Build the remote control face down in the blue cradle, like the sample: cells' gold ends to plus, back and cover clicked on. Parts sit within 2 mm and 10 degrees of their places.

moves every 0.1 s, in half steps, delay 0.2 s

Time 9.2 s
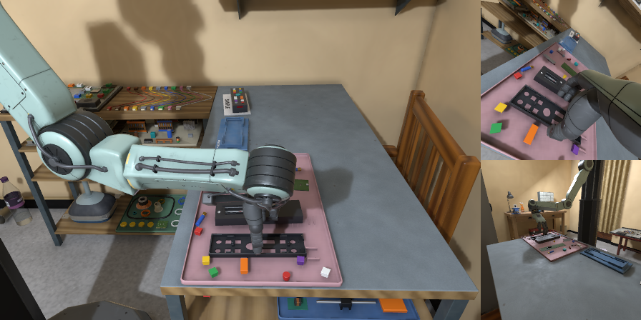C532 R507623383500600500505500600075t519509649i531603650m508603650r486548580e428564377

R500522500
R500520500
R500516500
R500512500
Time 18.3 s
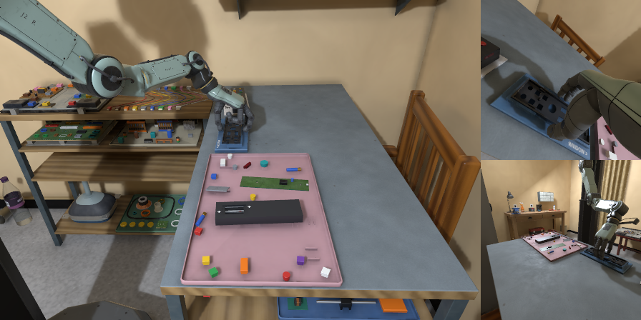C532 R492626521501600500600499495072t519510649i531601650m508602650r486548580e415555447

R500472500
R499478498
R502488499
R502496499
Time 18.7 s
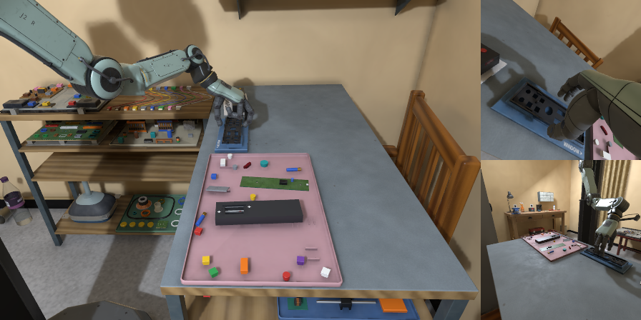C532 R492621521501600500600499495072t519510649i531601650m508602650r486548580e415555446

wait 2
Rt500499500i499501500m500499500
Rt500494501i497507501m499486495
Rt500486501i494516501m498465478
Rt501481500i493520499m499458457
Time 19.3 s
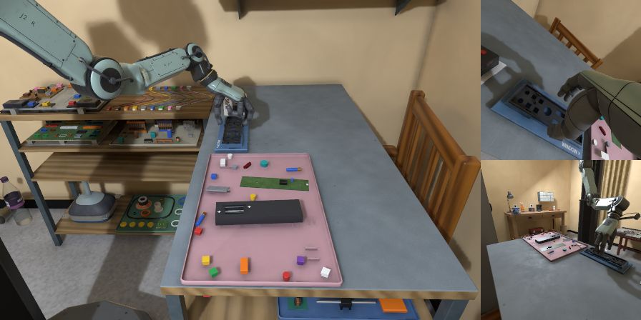C532 R492620521501600500600499495072t519510649i530602650m508602650r486548580e415556446

Rt500483498i492515497m501467453
Rt500490498m502485467
hold
Rm500499493
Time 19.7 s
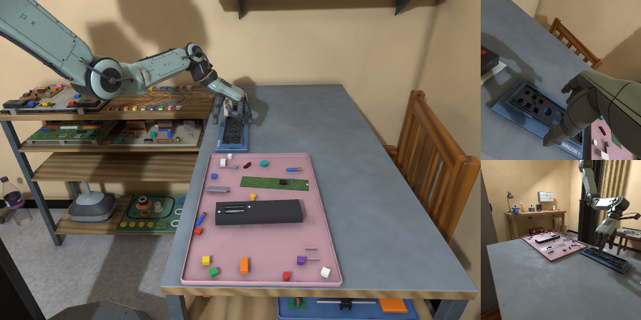C532 R492620521501600500600499495079t520491649i522623650m507557609r486548580e415556446

Rm500500495
R500496500t500503501i500497501
R500490500t500506501i500494501
R501488496500498500500t500510501i500491501
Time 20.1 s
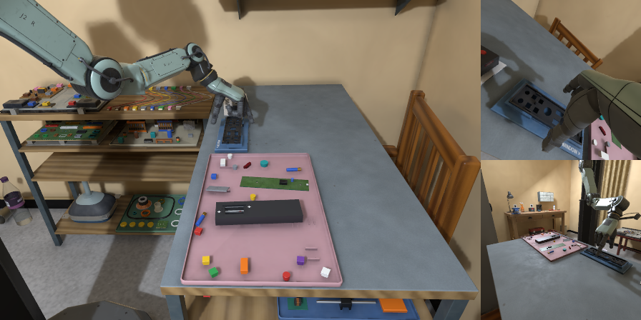C532 R492620521501600500600499495082t519487647i520625648m508552592r486548580e415556446

R502490489500494500500t500511500i500490500
R504494480500490500500t500511500i500490500
R505498471500486500500t500510500i500490500
R507500464500484500500t500510500i500490500
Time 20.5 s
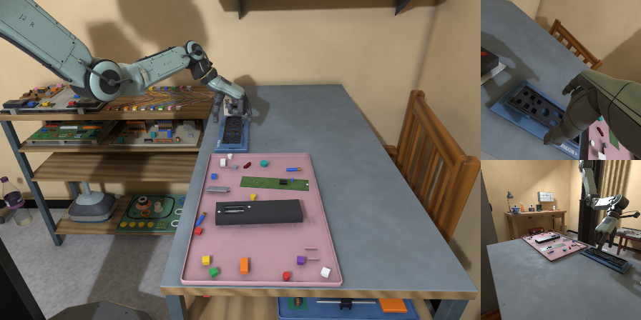C532 R493618520501600500600499497067t519497649i520615650m508552590r486548580e414557445

R508500461500482500500t501510496i500489494
R508500463500482500500t501511489i501489488
R508500463500482500500t502510484i502490483
R507500464500482500500t501508485i502491487
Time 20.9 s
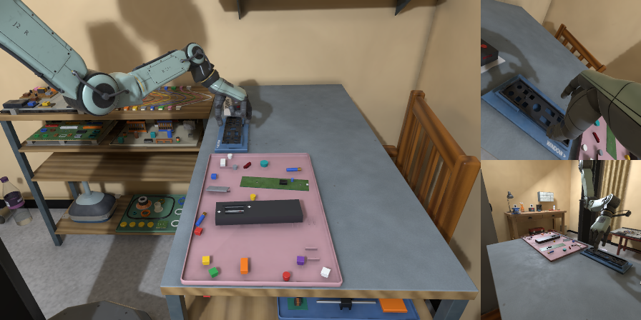C532 R494618513501600500600499509047t520510648i520601649m508552590r486548580e412562436

R507500464500482500500t501507490i501491493
R508500463500482500500t501508495i501497497
R508500463500484500500t500504498i500498499
R508502461500484500500i500498500
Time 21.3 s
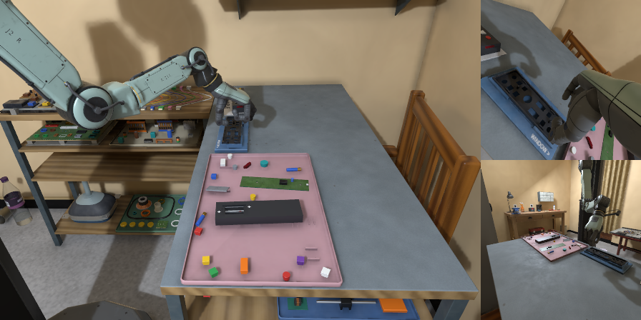C532 R496618505501600500597499523028t522523631i522587631m508552590r486548580e411567428

R507500464500482500500
R507500464500482500500t500502500
R508498463500482500500i500498499m500500499
R508500463500482500500t501505499i501495498m500500497r500501497
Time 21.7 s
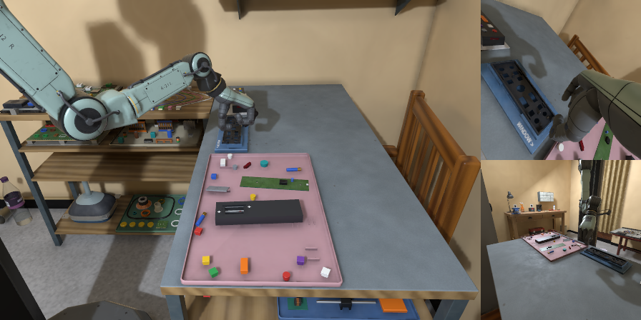C532 R497618497501600500593499536022t522527629i522584631m508552590r486548580e409569421

R508500463500482500500t500501500i500499500m500501500r500501500
R507500464500484500500i500501501m500500501r500500501
R507502464500484500500
R508500463500482500500
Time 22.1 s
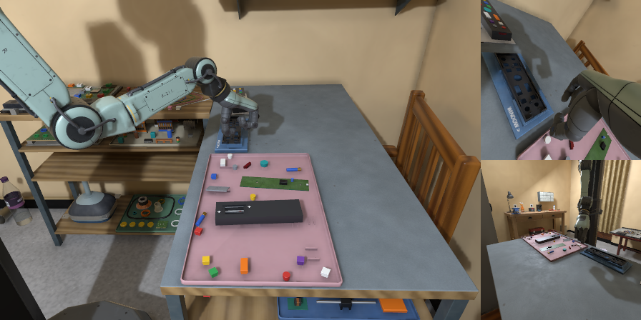C532 R499618489501600501587499548017t522530628i523580629m508552588r486549578e408571416

R508500463500482500500
R507504464500482500500
R507508464500482500500
R508512463500482500500
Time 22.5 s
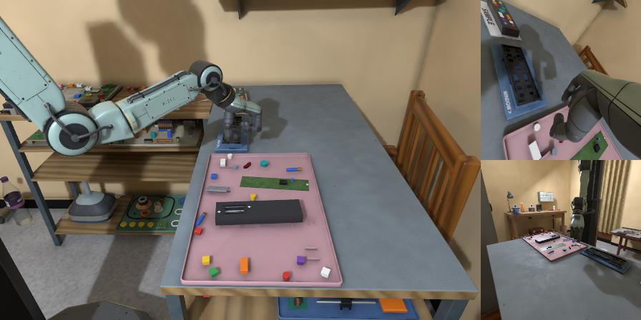C532 R501618480501600501580499560019t522529629i523583631m508552590r486548580e408572411

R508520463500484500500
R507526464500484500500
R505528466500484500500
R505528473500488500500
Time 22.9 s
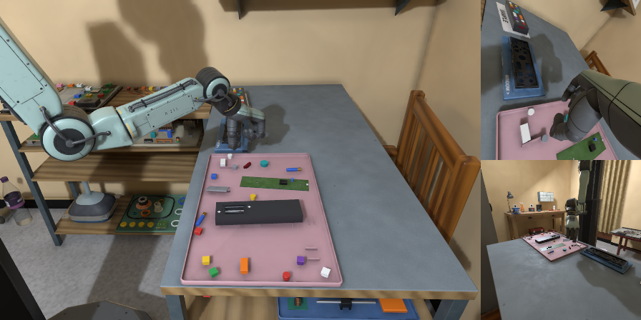C532 R503621472501600501571498570019t522529629i523583631m508552590r486548580e408573407

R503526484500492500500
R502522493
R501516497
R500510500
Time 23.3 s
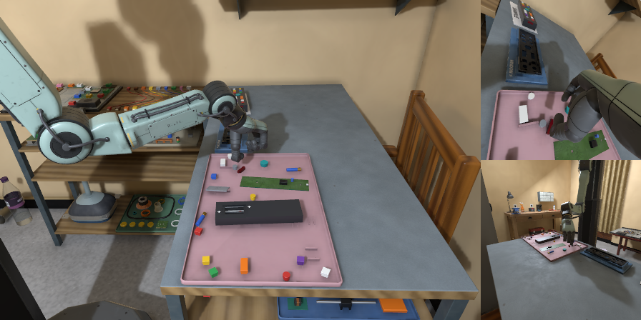C532 R504627467501600501564498577019t522529629i523583631m508552590r486548580e409573405

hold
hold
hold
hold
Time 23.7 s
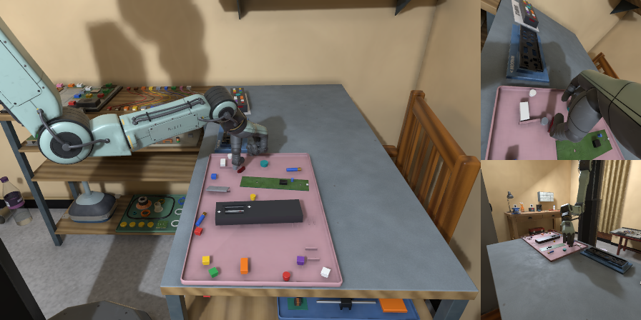C532 R504629466501600501564498577019t522529629i523583631m508552590r486548580e409573405

hold
R496500495
R492500490
R489498487
R488498483
R487500481
R486502484
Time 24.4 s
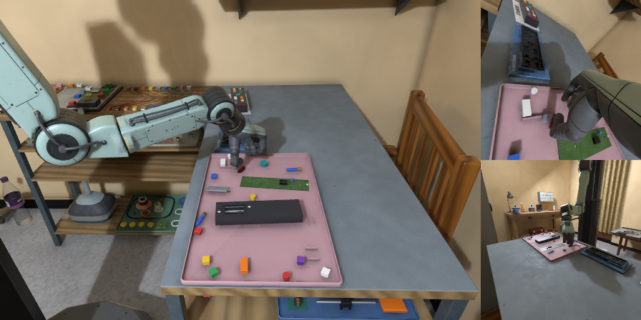C532 R502629465501600501564498577019t522529629i523583631m508552590r486548580e407574404

R489504487
R492508490
R496514493
R499518496
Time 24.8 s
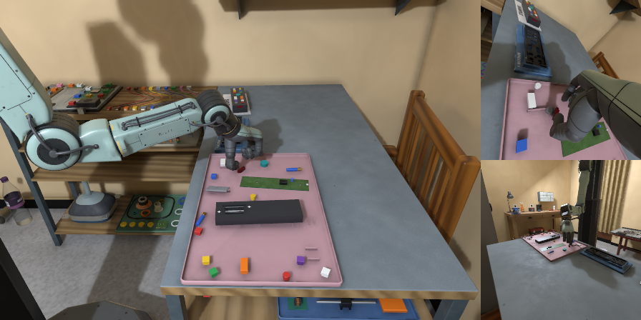C532 R500629461501600501564498577019t522529629i523583631m508552590r486548580e403575402

R500516500
R501512502
R500508500
R500504500t500502500i500498500
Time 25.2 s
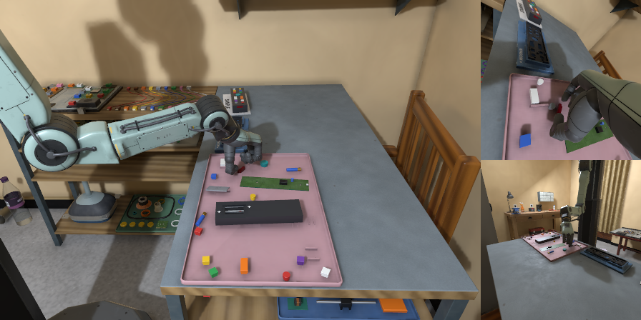C532 R499633460501600501564498577019t522529629i523583631m508552590r486548580e403575402

Rt500505500i500495500
hold
R500500500i501495500
Rt500499500i500499500
